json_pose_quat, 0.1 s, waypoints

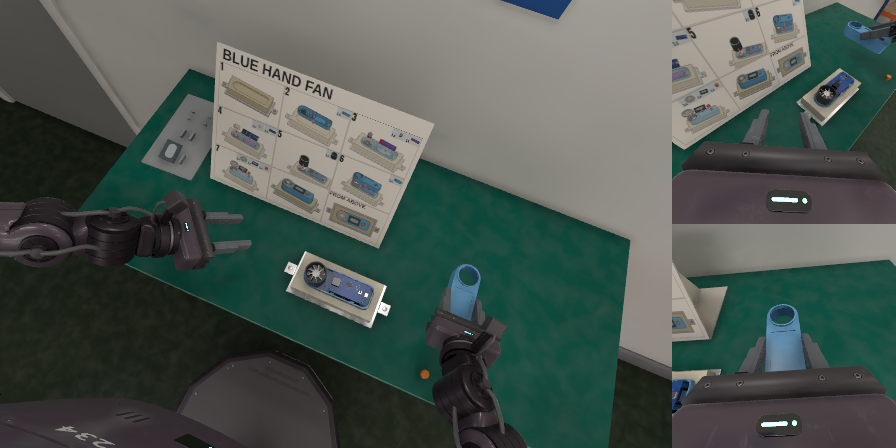R 457 -298 87, 82 0 -57, 0 -100 0, 49. L 404 133 131, 55 -57 -61, -72 -69 0, 43. Base. Camera 227 -87 776, 38 9 -92, 38 -92 6
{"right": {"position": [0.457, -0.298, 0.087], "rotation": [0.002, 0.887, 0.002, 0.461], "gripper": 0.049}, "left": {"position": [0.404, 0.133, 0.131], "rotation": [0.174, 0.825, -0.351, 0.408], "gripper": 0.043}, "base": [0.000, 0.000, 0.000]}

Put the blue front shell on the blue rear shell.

{"right": {"position": [0.451, -0.266, 0.094], "rotation": [-0.048, 0.882, 0.098, 0.458], "gripper": 0.043}, "left": {"rotation": [0.174, 0.824, -0.350, 0.410]}, "base": [0.000, 0.000, 0.001]}
